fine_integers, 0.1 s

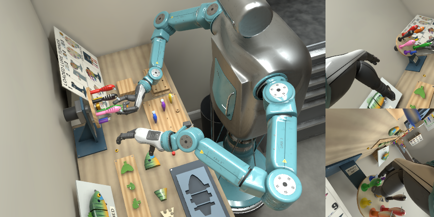R 563 -118 135, 100 1 9, 1 98 -18, 17, tips 15 25 124, 15 69 126, 7 45 70. L 535 186 264, 45 -25 -86, -74 43 -51, 96, tips 15 12 123, 21 -106 124, 4 -106 125. Base. Camera 550 783 1182, -13 -61 -78, -95 29 -8
56261,-11754,13452,-1456,14746,-1421,1652,1511,2536,12404,1541,6917,12575,658,4460,7026,53520,18590,26407,-13881,24158,-6594,9600,1522,1200,12309,2116,-10568,12423,410,-10622,12529,0,0,0

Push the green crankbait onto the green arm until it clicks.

56172,-11826,13308,-122,14460,-119,1693,1530,2483,12407,1538,6905,12571,657,4417,7181,53528,18597,26405,-13883,24153,-6589,9600,1522,1200,12309,2116,-10567,12423,410,-10622,12529,16,1,3
